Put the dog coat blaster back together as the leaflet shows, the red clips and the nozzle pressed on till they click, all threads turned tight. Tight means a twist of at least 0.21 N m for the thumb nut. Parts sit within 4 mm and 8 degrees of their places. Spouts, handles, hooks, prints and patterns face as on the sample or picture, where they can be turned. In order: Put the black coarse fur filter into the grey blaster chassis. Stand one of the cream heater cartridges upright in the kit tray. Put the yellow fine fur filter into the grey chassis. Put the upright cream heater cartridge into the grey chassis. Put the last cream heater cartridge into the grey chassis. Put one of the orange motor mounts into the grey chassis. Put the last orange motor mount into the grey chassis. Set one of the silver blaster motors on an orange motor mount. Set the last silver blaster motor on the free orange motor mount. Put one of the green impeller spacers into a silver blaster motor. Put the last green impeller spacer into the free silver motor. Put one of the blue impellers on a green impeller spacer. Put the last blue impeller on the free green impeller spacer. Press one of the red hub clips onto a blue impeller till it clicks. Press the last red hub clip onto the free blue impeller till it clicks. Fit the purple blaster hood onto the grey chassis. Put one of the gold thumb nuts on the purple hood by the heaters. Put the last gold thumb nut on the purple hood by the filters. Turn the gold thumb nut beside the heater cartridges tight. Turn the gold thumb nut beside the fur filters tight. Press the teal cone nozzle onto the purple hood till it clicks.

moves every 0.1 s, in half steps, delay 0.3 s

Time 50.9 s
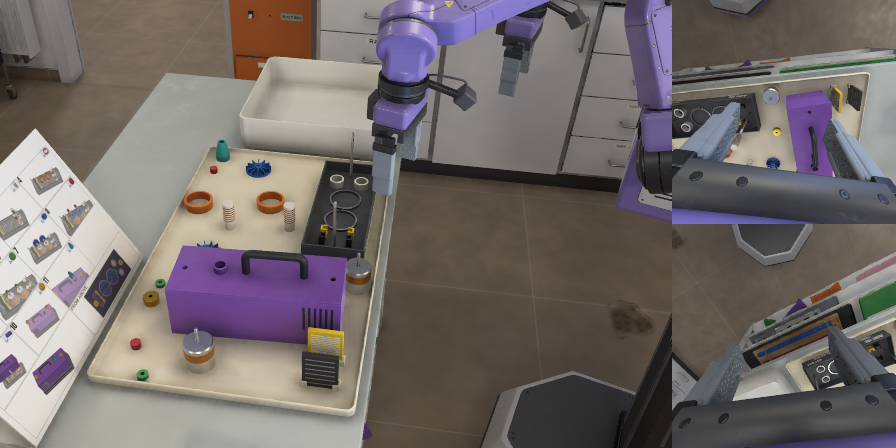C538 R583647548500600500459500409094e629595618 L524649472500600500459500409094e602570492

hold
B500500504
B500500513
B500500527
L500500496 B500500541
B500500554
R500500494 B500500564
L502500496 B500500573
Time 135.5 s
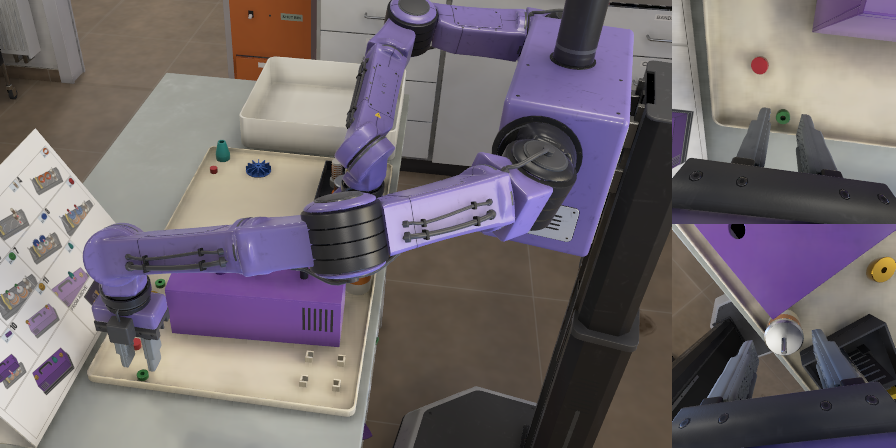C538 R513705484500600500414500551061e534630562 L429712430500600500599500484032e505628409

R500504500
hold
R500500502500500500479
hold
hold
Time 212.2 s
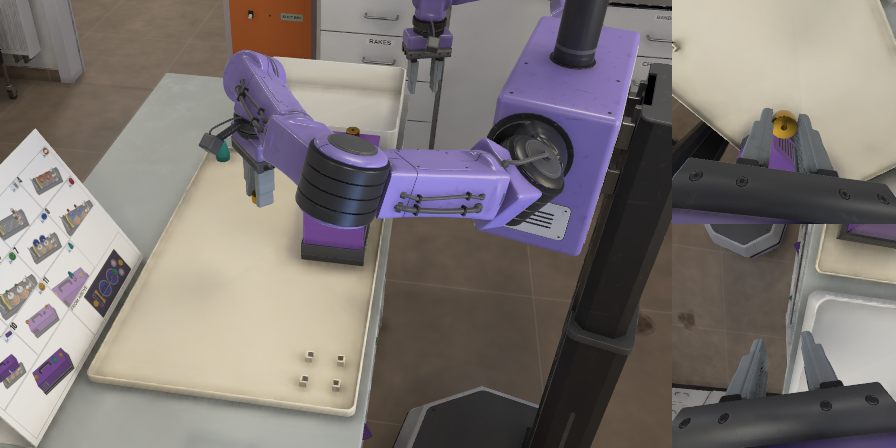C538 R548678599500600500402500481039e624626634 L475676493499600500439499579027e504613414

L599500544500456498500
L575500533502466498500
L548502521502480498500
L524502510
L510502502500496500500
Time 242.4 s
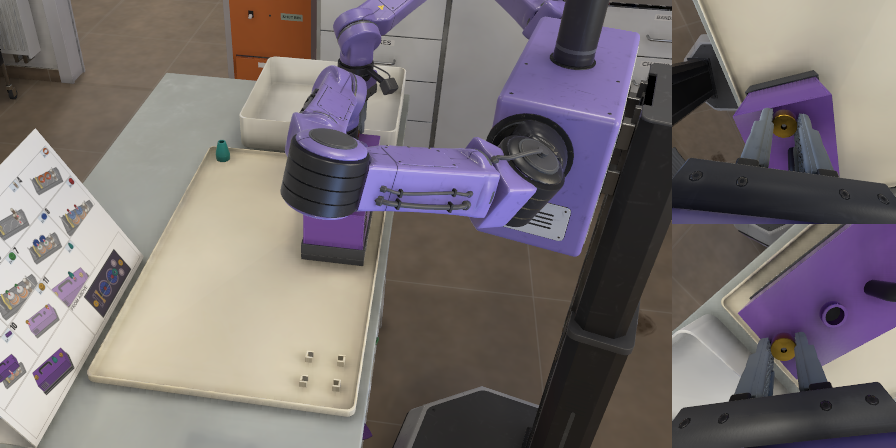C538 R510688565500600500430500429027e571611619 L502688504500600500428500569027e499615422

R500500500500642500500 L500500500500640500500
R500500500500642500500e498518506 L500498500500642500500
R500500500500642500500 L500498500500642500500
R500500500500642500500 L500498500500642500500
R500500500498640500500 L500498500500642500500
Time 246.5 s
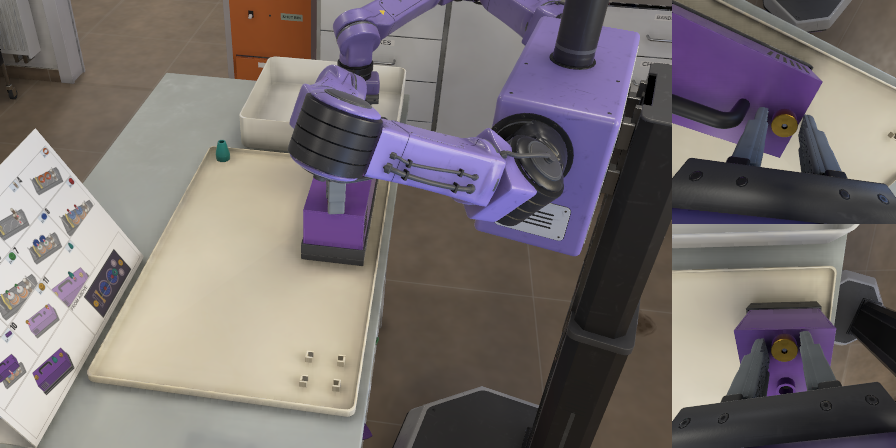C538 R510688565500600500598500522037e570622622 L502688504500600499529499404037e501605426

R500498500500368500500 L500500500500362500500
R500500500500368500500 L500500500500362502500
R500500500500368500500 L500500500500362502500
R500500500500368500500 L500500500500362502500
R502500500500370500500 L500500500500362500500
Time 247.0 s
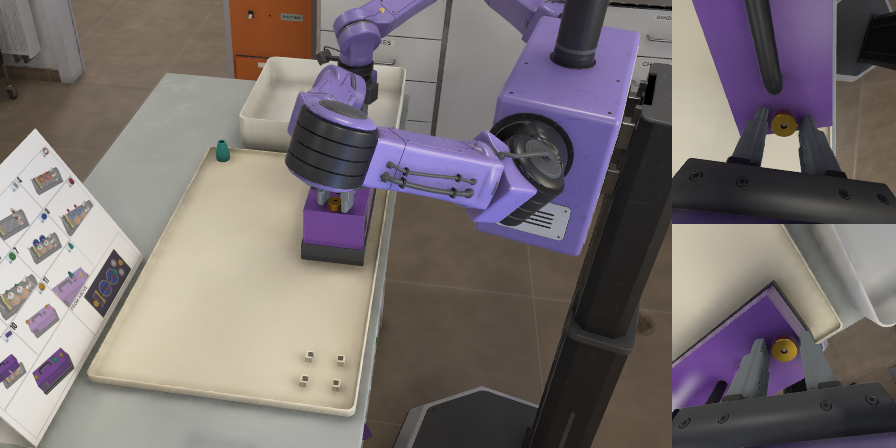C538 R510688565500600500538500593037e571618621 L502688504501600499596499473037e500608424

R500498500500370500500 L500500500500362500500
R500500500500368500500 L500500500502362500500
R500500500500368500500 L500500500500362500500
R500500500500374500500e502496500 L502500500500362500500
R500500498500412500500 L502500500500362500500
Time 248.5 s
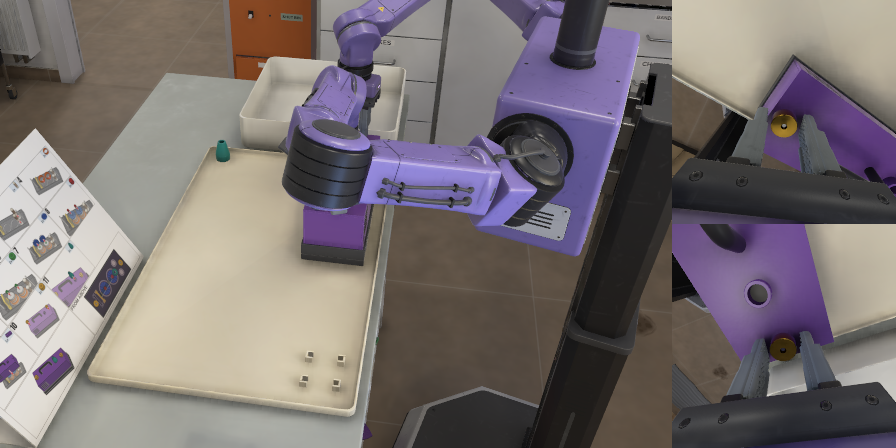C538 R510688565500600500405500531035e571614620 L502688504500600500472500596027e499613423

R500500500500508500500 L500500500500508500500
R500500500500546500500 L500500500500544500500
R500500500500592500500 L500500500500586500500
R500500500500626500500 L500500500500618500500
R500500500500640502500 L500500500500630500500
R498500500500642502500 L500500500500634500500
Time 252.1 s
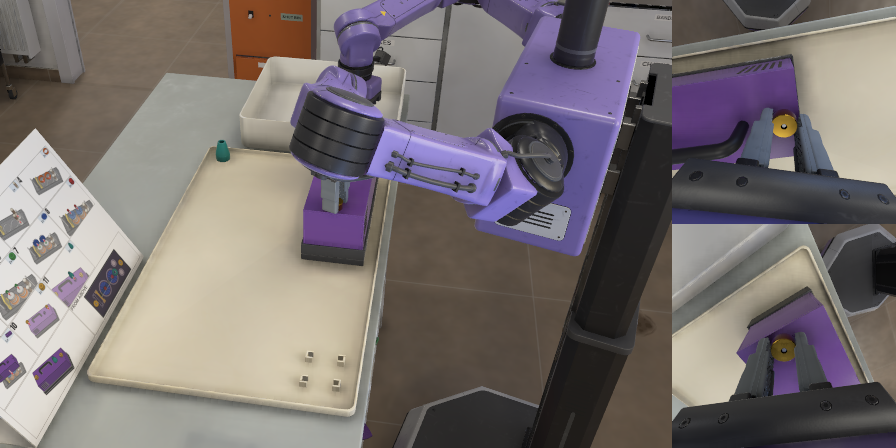C538 R510688565500600500587500450027e570625623 L502688504500600500451500413027e502604426

hold
hold
hold
hold
hold
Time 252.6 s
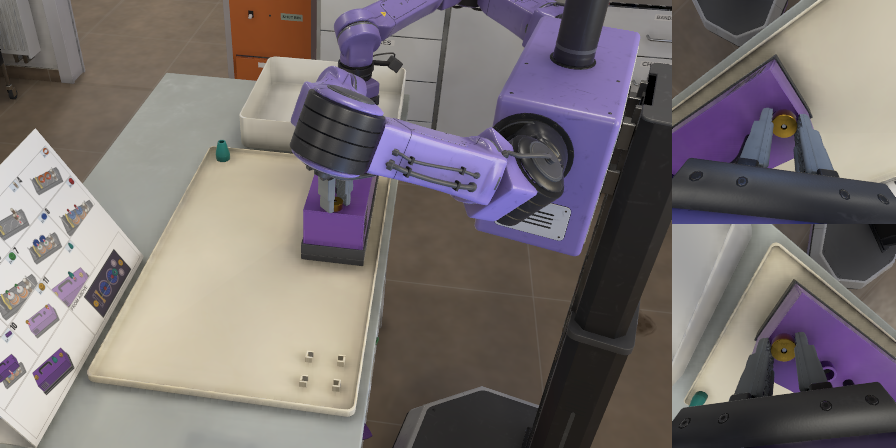C538 R510688565500600500562500421027e570627623 L502688504500600500423500437027e502603426

R500502500
hold
hold
R500502500500502500512 L500500500500502500512
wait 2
R500500500500500500500
R500500500500474500500 L500500500500476500500
R500500500500430500500 L500500500500432500500
R500494500500412500500 L500496500500414500500
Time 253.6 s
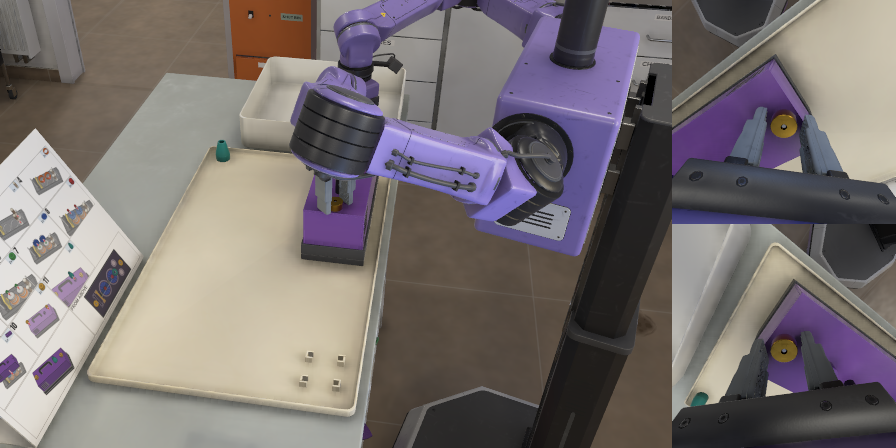C538 R510688565500600500561500421039e570627623 L502688504500600500422500437039e502603426

R500484500500434500500 L500486500500434500500
R500466500 L500468500
R500446500 L502446500
R500430500 L502430500
R500424500 L502422498
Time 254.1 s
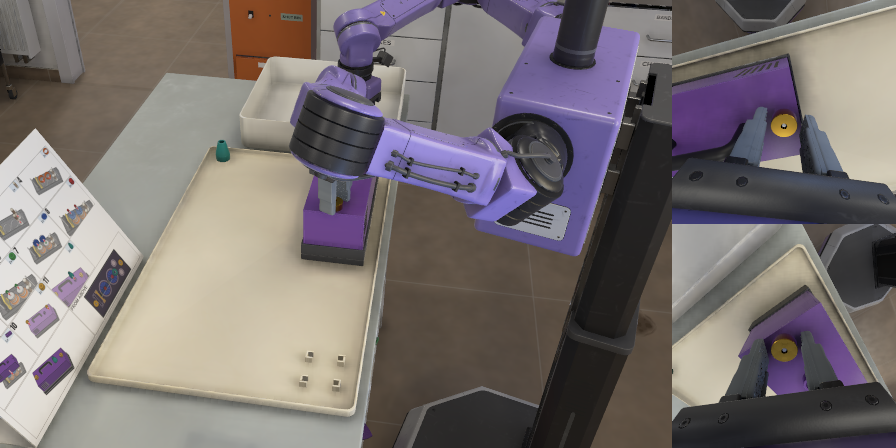C538 R510687565500600500588500452039e571624623 L502687504500600500453500412039e502603425

R500432500 L500432498
R500450500 L500450500
R500470500 L500472500
hold
R500496500
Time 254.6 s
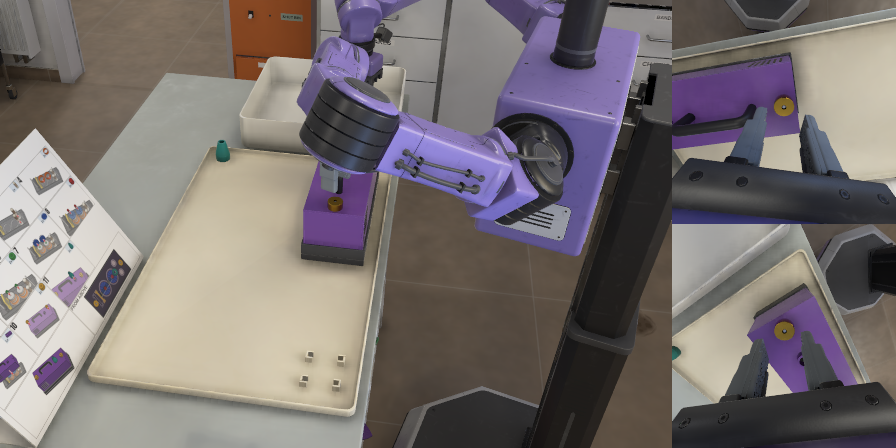C538 R510673565500600500588500453039e572617622 L502673504500600500454500411039e506599422

L500498500
hold
hold
B500500503
B500500513
B500500529
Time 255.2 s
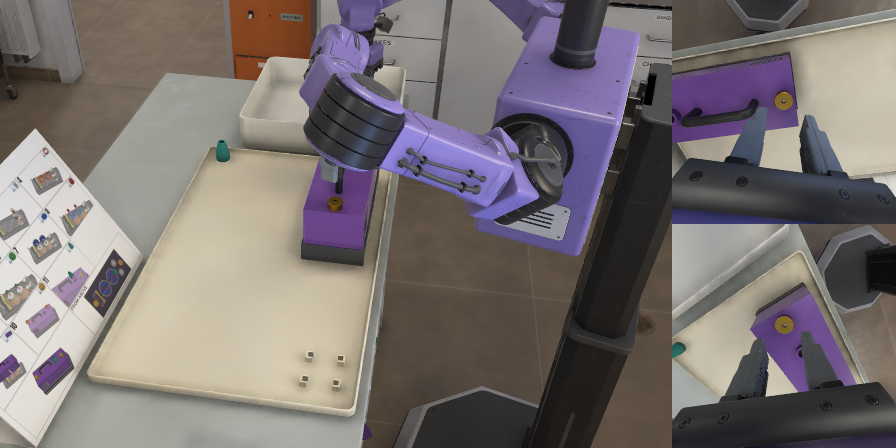C538 R510671565500600500588500453039e572616622 L502671504500600500454500411039e507598422

B500500546
R498500494 B500500559
L500500494 B500500569
B500500576
B500500580
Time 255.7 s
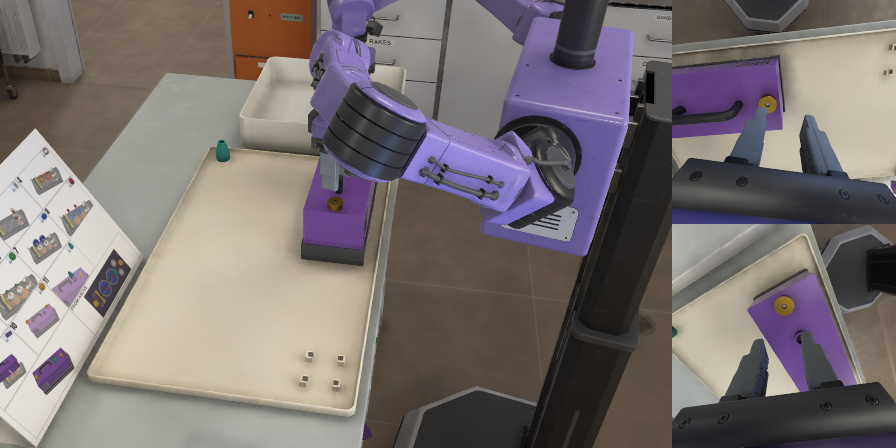C538 R503671555500600500593500462039e559616617 L502671493500600500464500407039e516598412

B500500580
B500500577
B500500570
L500500500 B500500559
B500500546
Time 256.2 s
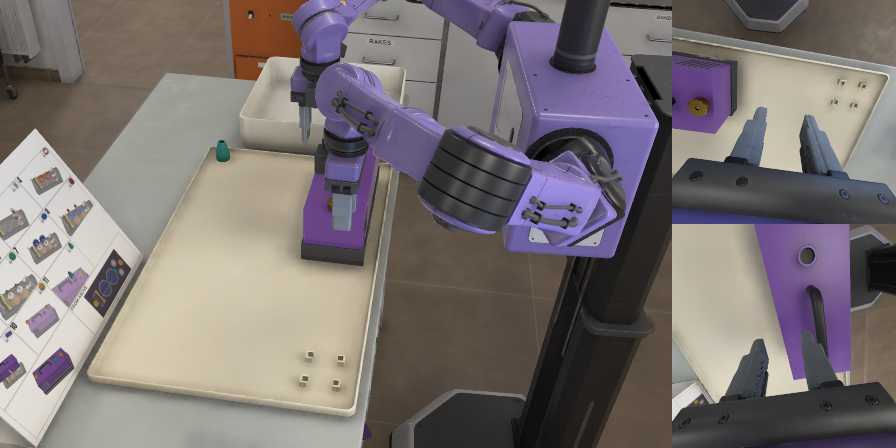C538 R492671526500600500599500488039e529616601 L507671466500600500490500401039e542598392

B500500531
R500500504 L500500504 B500500516
R500500506 L498500506
hold
hold
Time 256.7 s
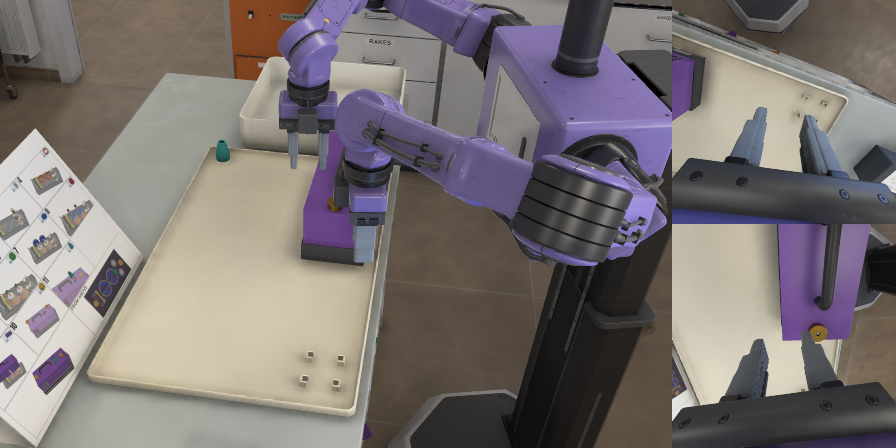C538 R490671509500600500600500503039e515616589 L513671452500600500504500400039e558598384

hold
hold
R494498508
R486498524500502500500
R469498547500504500500
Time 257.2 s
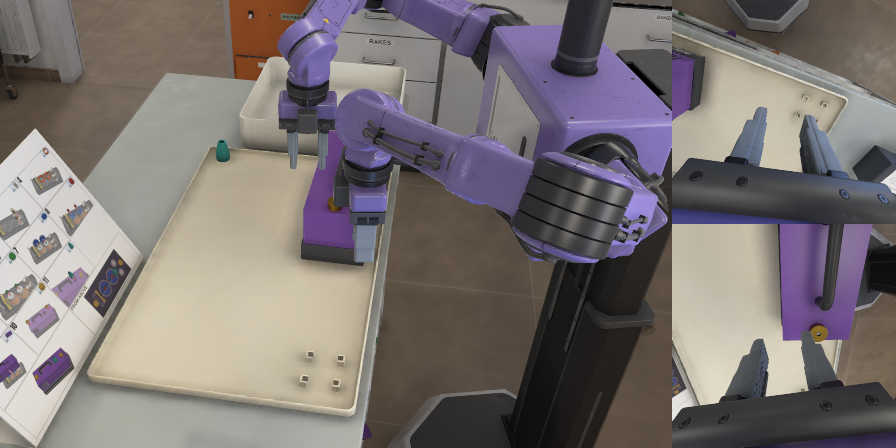C538 R490671510500600500600500503039e515616590 L513671453500600500504500400039e558598384

R455500569500504500503
R440500589500506500500
R432500603500506500500
R428500609500508500500
R426498611500508500500
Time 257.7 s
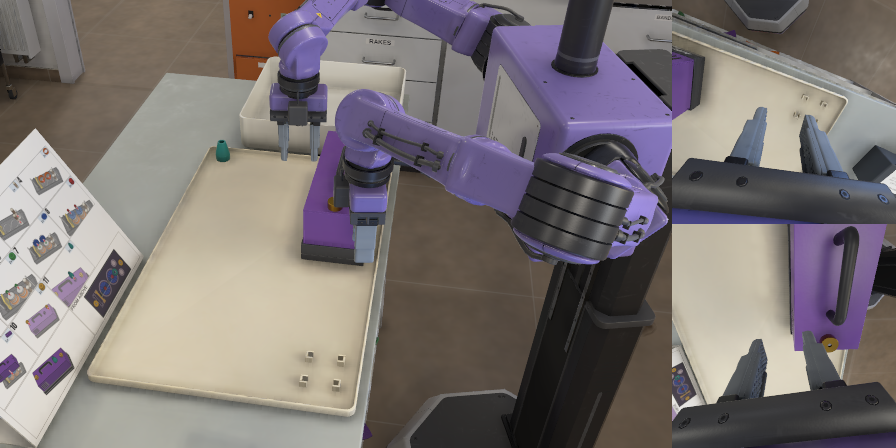C538 R483671520500600500600500501042e518617596 L513671453500600500504500400039e558598384

R426498611502508500500
R426500613502508500500
R426504611502506502500
R426512611500506502500
R428528607500506502500
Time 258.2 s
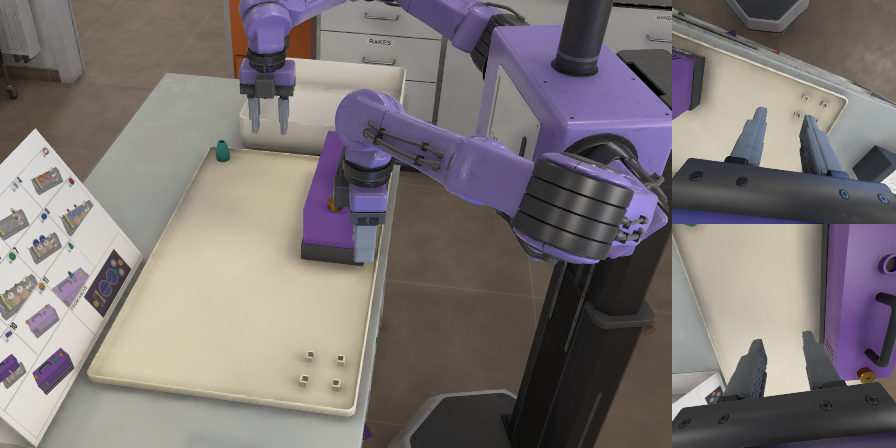C538 R467670543501600500600499495042e524618604 L513671453500600500504500400039e558598384

R432546603500508500500
R438568593502506500500
R442582587502506500500
R446590581502506502500
R447594579
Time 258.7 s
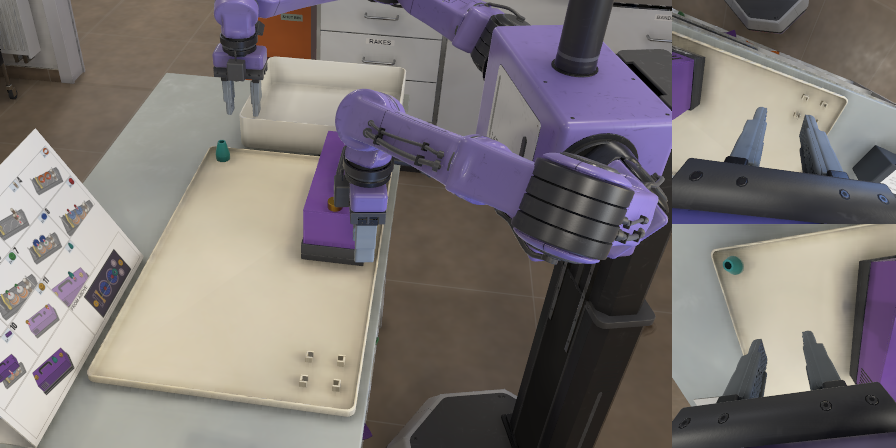C538 R453677565501600499600499490042e525621606 L513671453500600500504500400039e558598384

R449594575500506502500
R453588569
R463570551
R475548534502502502500
R488526516
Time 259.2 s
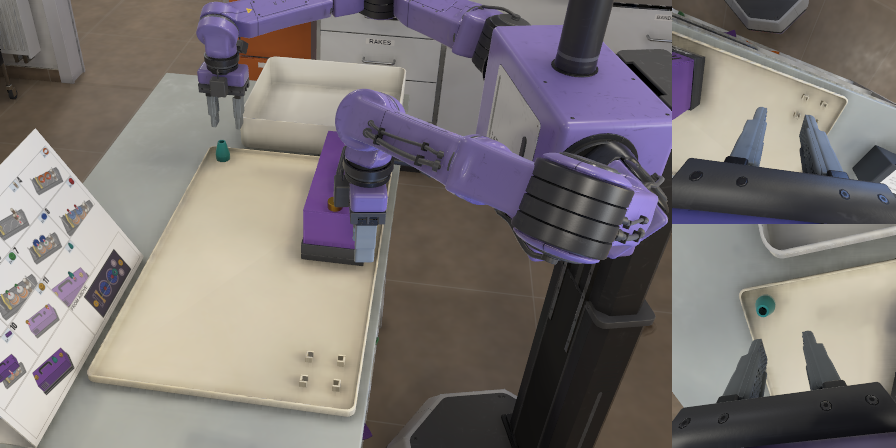C538 R441696582501600500599499486042e521629603 L513671453500600500504500400039e558598384

hold
hold
R500500498500500500500
hold
hold
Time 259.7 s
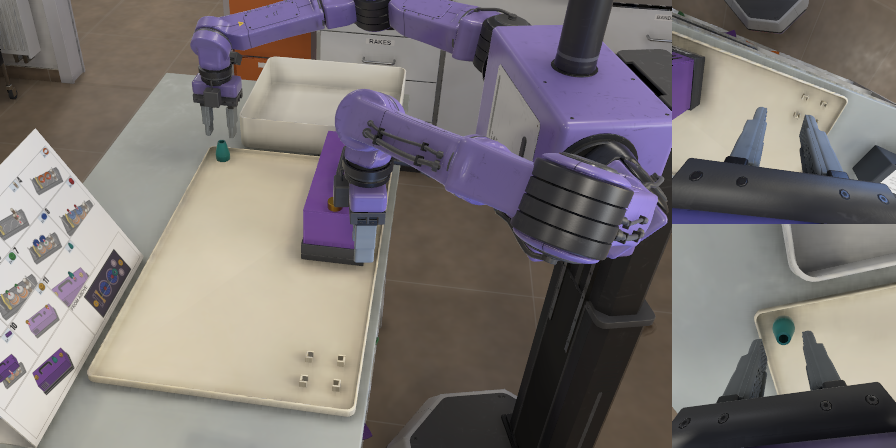C538 R438702586500600500599500485042e520632601 L513671453500600500504500400039e558598384

R498512498
R498528498
R498554498
R498572500
R500574500
R500560500
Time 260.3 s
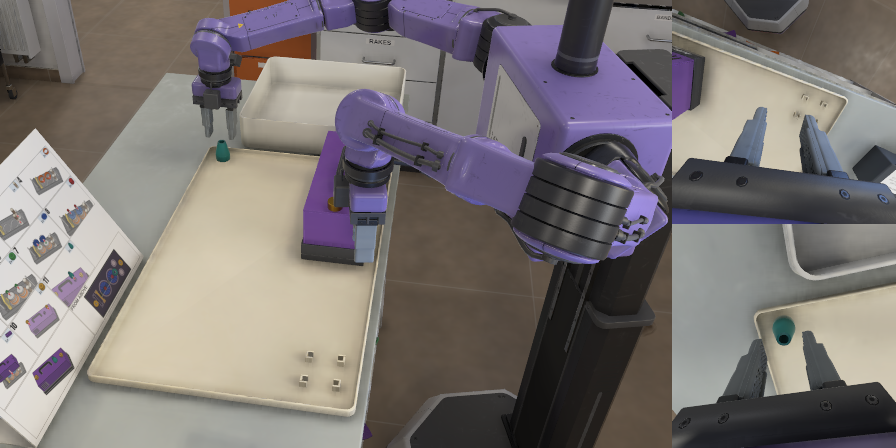C538 R438705586500600500599500485042e519634600 L513671453500600500504500400039e558598384

R500534500
hold
hold
hold
R500500500500500500460
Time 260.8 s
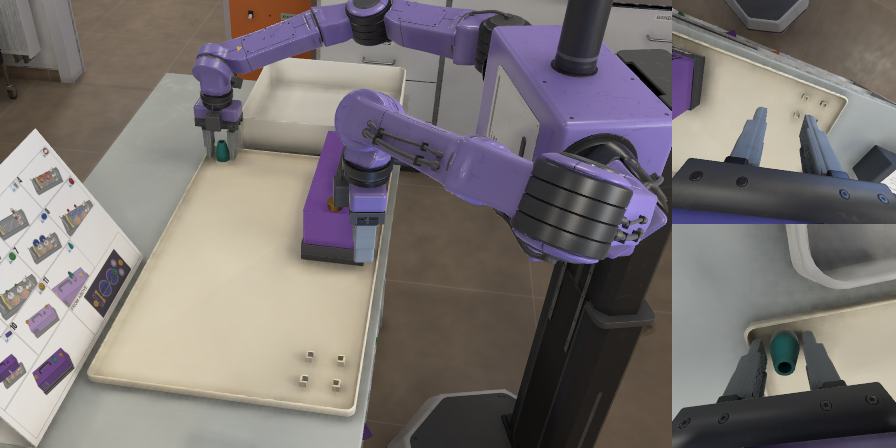C538 R438717586500600500599500485042e518639598 L513671453500600500504500400039e558598384

R500500500500500500460
R500500500500500500460
R502500500500500500490
R502492500500500500490
R500480500500500500490
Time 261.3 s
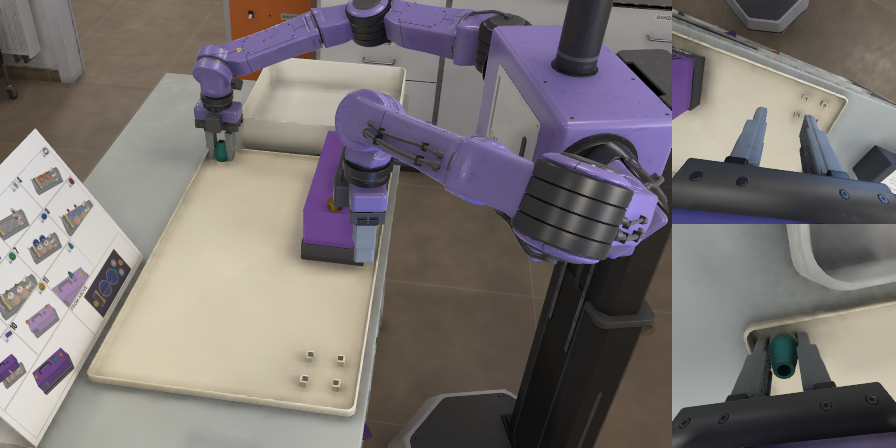C538 R438717586500600500599500485031e517639598 L513671453500600500504500400039e558598384

R502458498
R508430494
R522406488500498500500
R540390481
R559388471500496500500
R573392463500494498500e555460553
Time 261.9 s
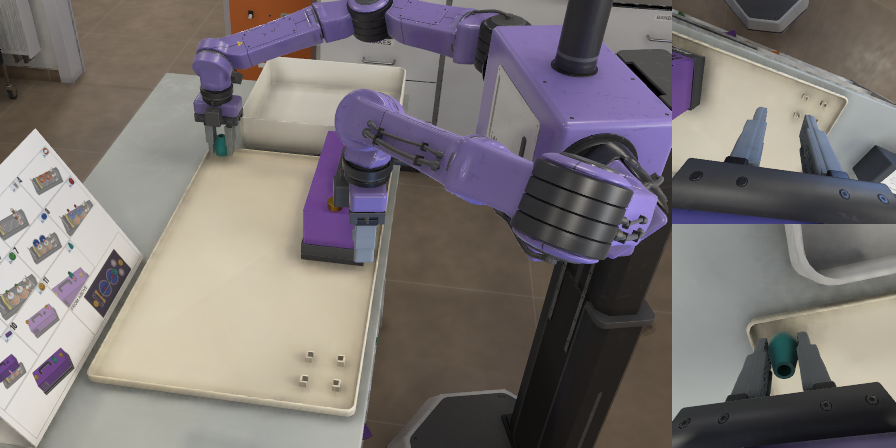C538 R438710586500600500599500486031e520634601 L513671453500600500504500400039e558598384

R583398458500494498500
R587404454500494498500
R593412452500494498500
R599422450500492498500
R607440446498492498500
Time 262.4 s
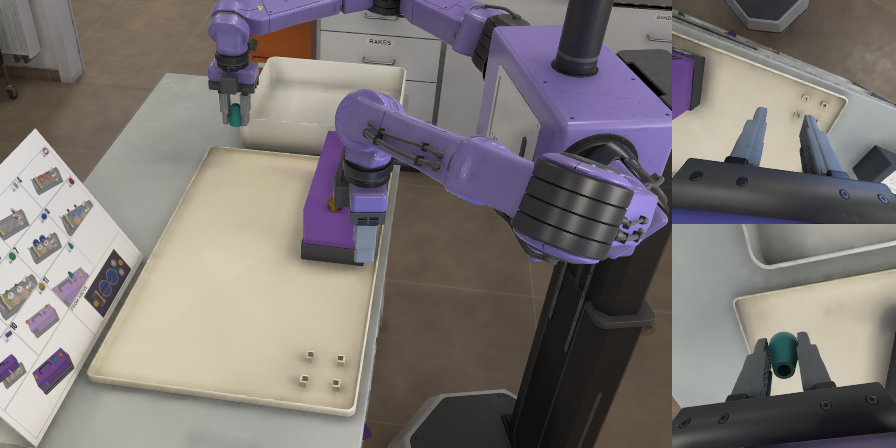C538 R452687579499600500599501489031e530625612 L513671453500600500504500400039e558598384

R613460442498492498500
R619480438500492496500
R623492436500492496500
R623498434500490498500
R623500436498492498500
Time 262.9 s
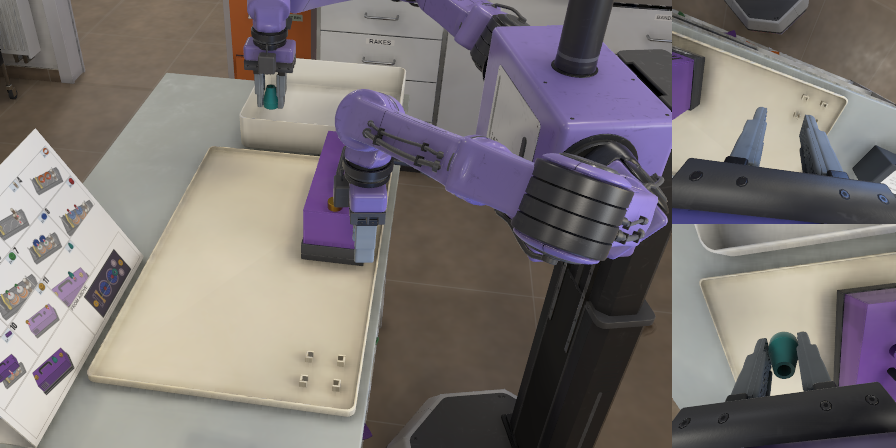C538 R473674568499600500600501494031e541623620 L513671453500600500504500400039e558598384

R617500440500492498500
R605500446500492498500
R585502456
R559502469
R534502483498498498500
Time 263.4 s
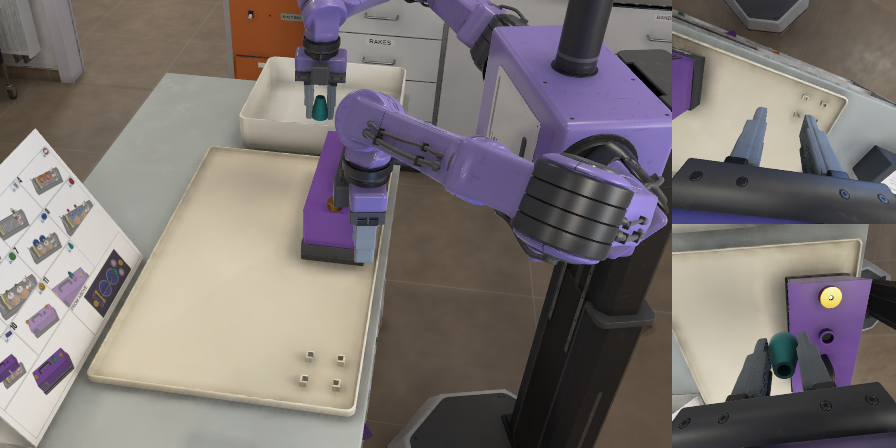C538 R498673555499600500600501500031e547625623 L513671453500600500504500400039e558598384

R516502492
hold
hold
hold
R500510498
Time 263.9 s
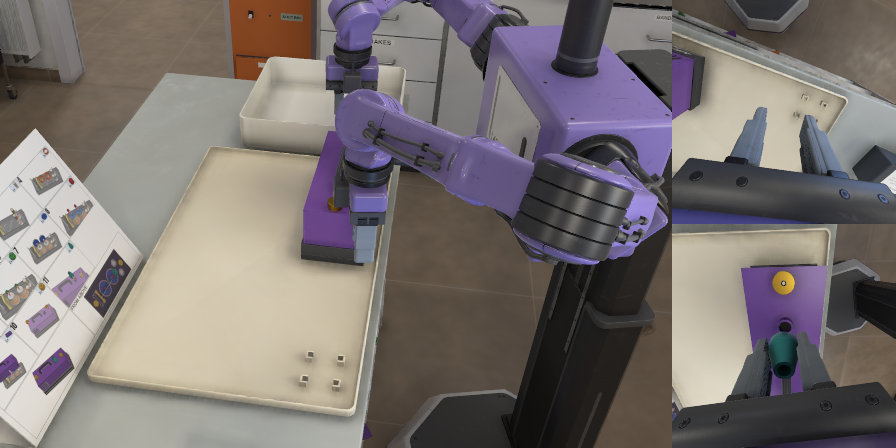C538 R508673550500600500600500503031e548625624 L513671453500600500504500400039e558598384

R500524498
R500546498
R500560500
R500560500
R500548500
R500536500
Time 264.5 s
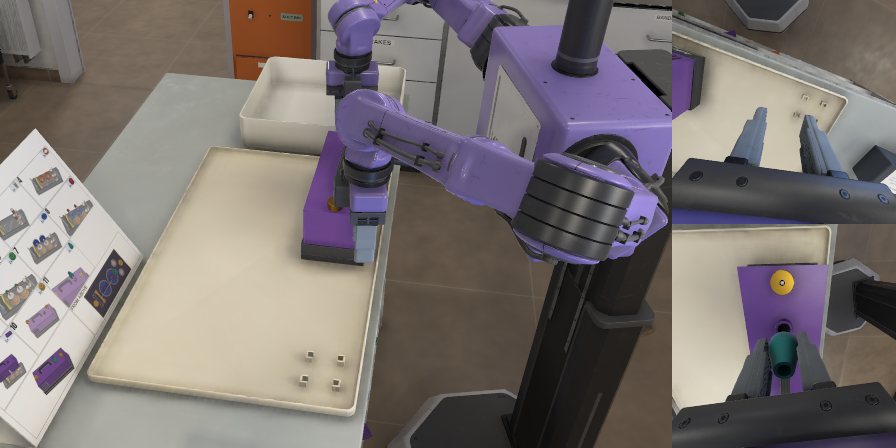C538 R508678550500600500600500503031e548627624 L513671453500600500504500400039e558598384

R500526500
R500516500
R500512500
hold
hold
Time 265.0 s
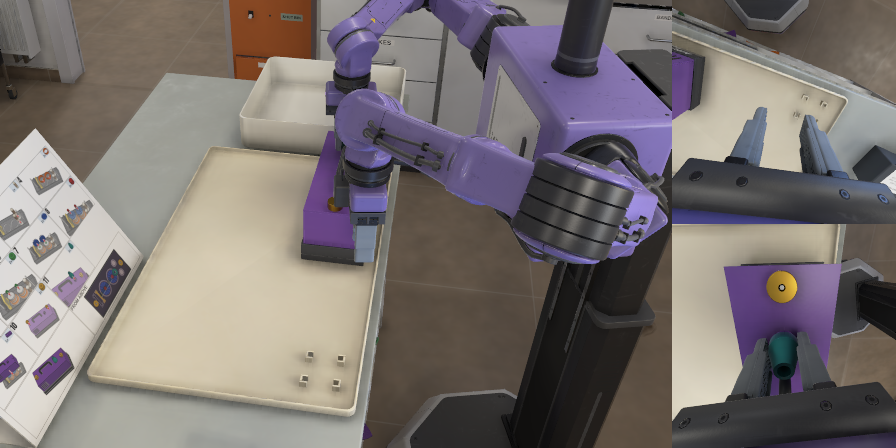C538 R508687550500600500600500503031e548628624 L513671453500600500504500400039e558598384

R500502500
hold
R500500500
R500500500500500500512
hold
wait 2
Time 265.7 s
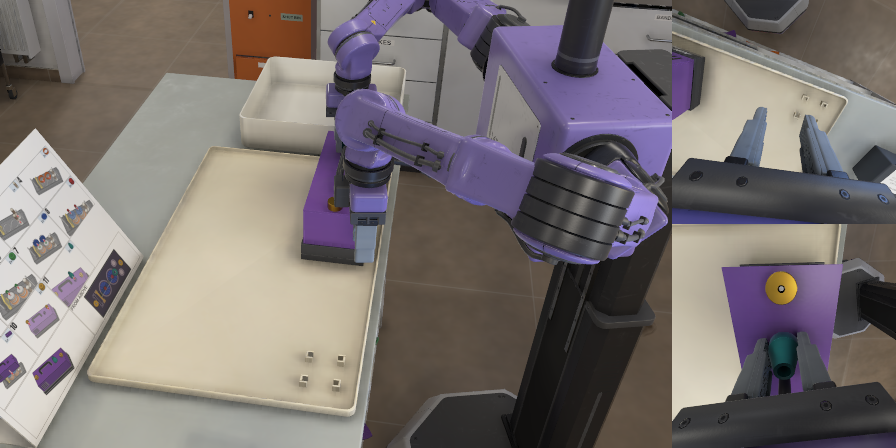C538 R508687550500600500600500503042e548628624 L513671453500600500504500400039e558598384

R500498500
R500488500
R500474500
R500452500
R500438500
R500440500
R500456498
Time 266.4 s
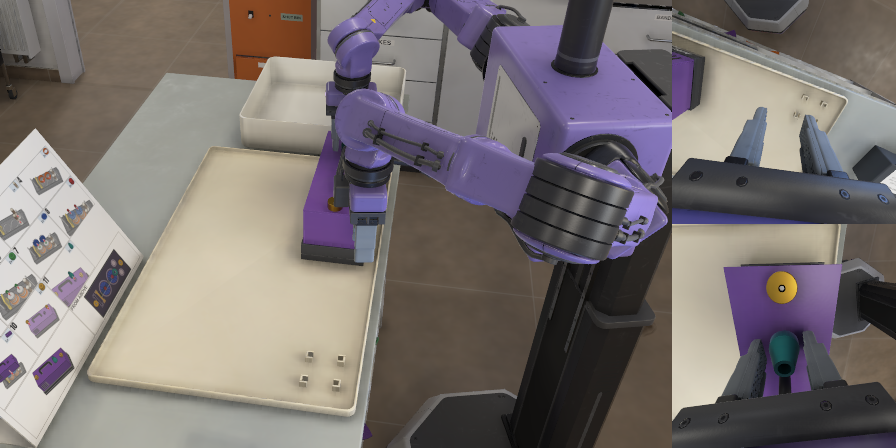C538 R508685550500600500600500503043e548628624 L513671453500600500504500400039e558598384

hold
R500492500
hold
R502500500500500500460
R502500500500500500460
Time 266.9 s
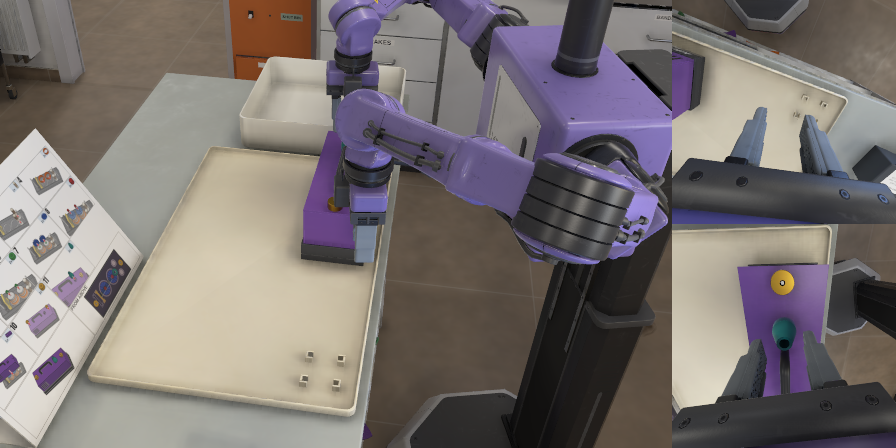C538 R508675550500600500600500503043e548625624 L513671453500600500504500400039e558598384

R500500500500500500478
R500500500
hold
R500508500
R500516500
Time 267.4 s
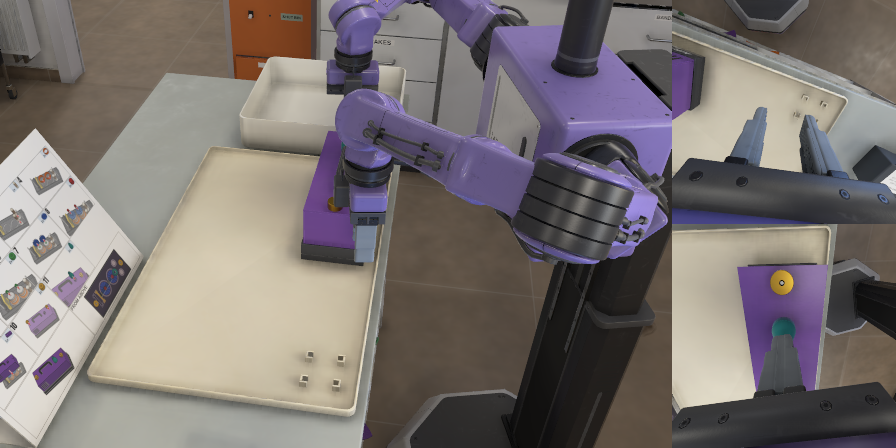C538 R508675550500600500600500503000e548625624 L513671453500600500504500400039e558598384

R500524500
R500528500
R500530500
R500536500
R500532500
hold
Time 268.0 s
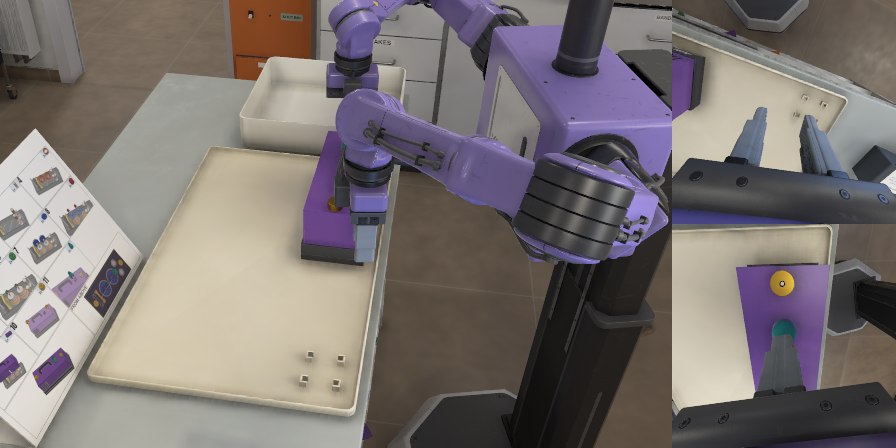C538 R508677550499600500600501502000e548626624 L513671453500600500504500400039e558598384

hold
R500518498
R500506498
R500498498
R500488498
R500476498
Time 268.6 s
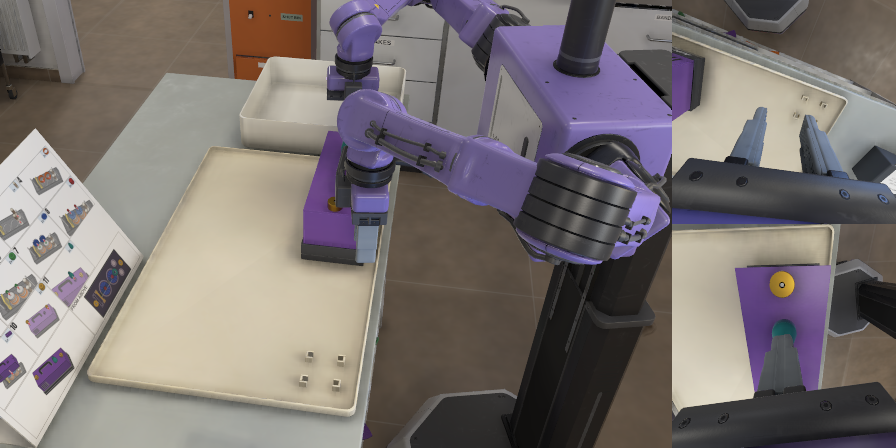C538 R508678550499600501600501502000e548626624 L513671453500600500504500400039e558598384

R500460500500500500540
R502438500500500500540
R500418500500500500540
R500406500500500500520
R500406500e492474492
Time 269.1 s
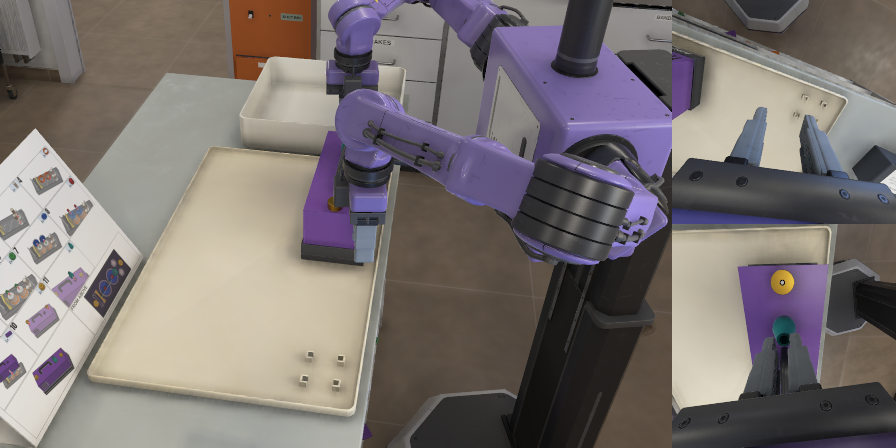C538 R508673550500600500600500503040e548625623 L513671453500600500504500400039e558598384

R500428500e492480492
R500452500e494488496
R500478500
hold
hold
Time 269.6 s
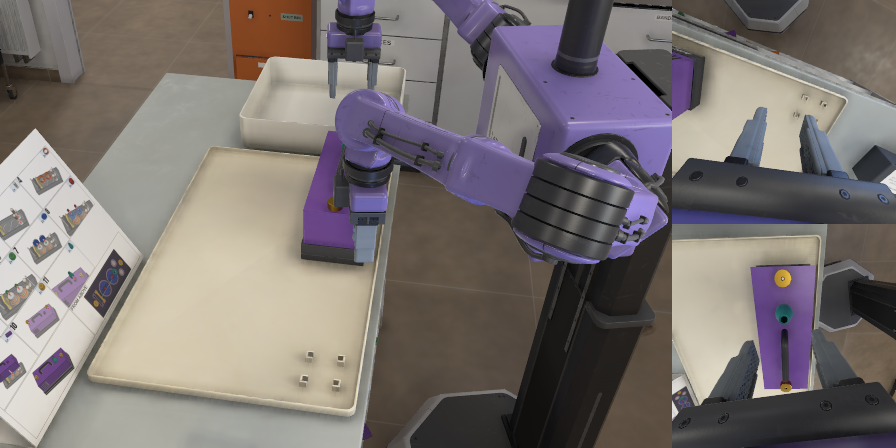C538 R508655550500600500600500503060e547620622 L513671453500600500504500400039e558598384

hold
hold
hold
hold
hold
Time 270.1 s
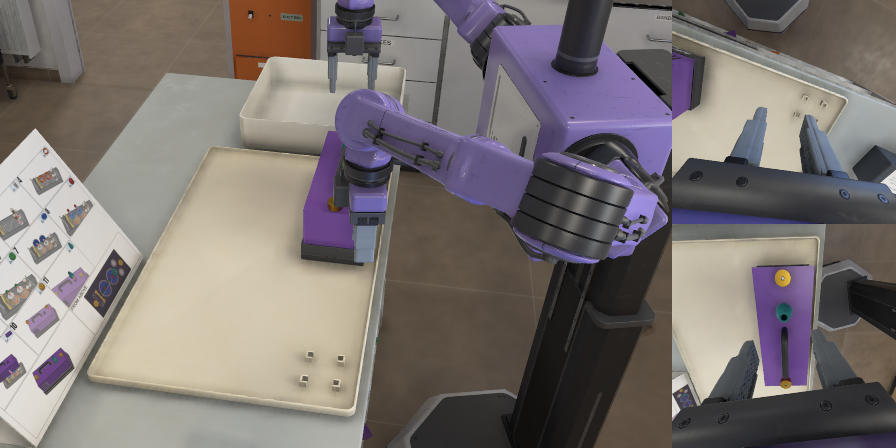C538 R508654550500600500600500503060e546619622 L513671453500600500504500400039e558598384

hold
hold
hold
hold
hold
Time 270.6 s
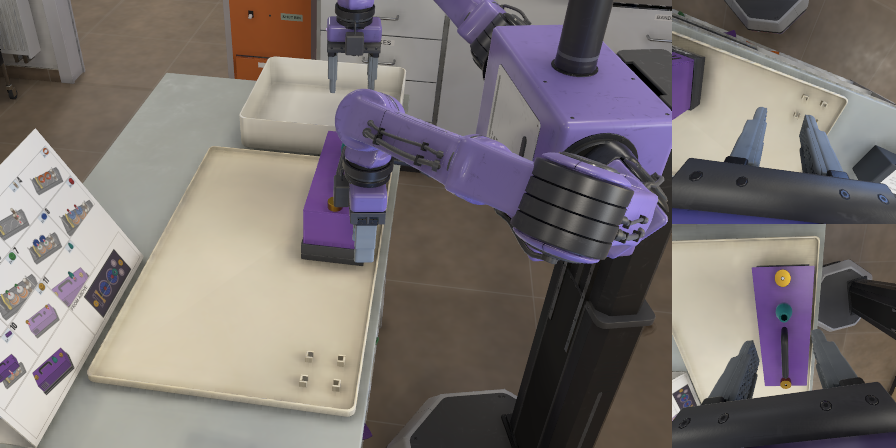C538 R508654550500600500600500503060e546619622 L513671453500600500504500400039e558598384

done
